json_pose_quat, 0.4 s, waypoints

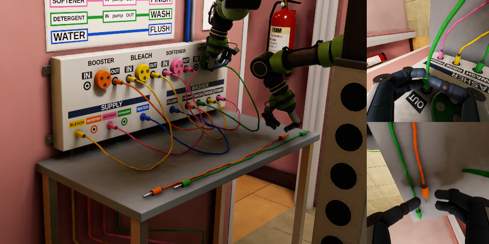R 271 -269 37, 12 -30 -94, 99 2 12, 24, tips 0 -21 130, 12 20 130, -12 20 131. L 556 -291 206, 25 -59 -77, 8 81 -59, 4, tips 0 9 126, 12 -11 131, -12 -13 132. Base. Camera -532 1157 530, 63 -72 -29, -75 -66 4
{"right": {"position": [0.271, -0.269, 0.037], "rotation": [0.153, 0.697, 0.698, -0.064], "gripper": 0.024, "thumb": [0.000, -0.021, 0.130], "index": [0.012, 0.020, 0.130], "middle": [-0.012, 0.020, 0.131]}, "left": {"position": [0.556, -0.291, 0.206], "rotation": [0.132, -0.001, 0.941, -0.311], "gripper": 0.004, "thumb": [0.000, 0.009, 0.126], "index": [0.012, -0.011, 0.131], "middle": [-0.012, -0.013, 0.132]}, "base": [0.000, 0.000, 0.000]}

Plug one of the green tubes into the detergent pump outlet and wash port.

{"right": {"position": [0.272, -0.269, 0.037], "rotation": [0.153, 0.697, 0.698, -0.065], "thumb": [0.000, -0.020, 0.130]}, "left": {"position": [0.555, -0.292, 0.205], "rotation": [0.138, -0.004, 0.940, -0.311], "gripper": 0.000, "thumb": [0.000, -0.010, 0.112], "index": [0.012, 0.007, 0.119], "middle": [-0.012, 0.008, 0.117]}}
